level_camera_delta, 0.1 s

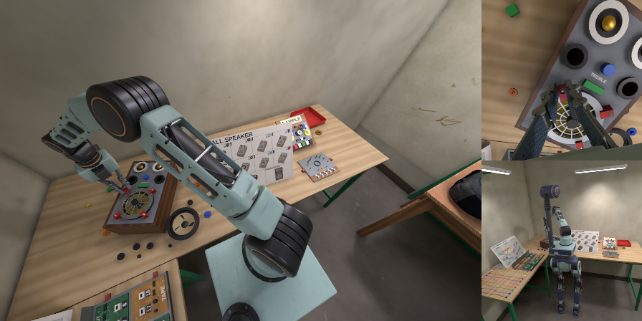R -490 597 323, 0 100 0, 69 0 73, 15. Base. Head -24 52. Camera 1549, 0 79 61, 100 0 0

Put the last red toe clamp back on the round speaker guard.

R500511500500500500495 B500500500 E500500
